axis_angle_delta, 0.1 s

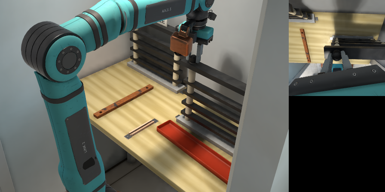R 544 12 299, 0 0 -100, 24 -97 0, 27. Camera -393 -704 945, 57 59 -57, 72 -69 0

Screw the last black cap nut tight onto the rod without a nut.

position: -0.1 0.2 0.0; rotation: 0.76 0.65 0.01 0.1; gripper: 4.2
